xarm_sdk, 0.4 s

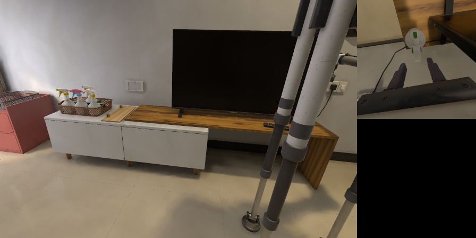R 844 -120 660, 24 9 -97, -36 93 0, 50. Base. Camera -673 284 905, 85 37 -38, 41 -91 3
arm.set_servo_cartesian([844.0, -119.7, 660.3, -180.0, 14.8, -159.0])
arm.set_gripper_position(386)
base.move(0.0, 0.0, 0.0)

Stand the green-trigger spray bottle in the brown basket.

arm.set_servo_cartesian([856.2, -113.5, 613.4, -180.0, 14.7, -162.4])
base.move(-0.1, -0.1, 0.0)
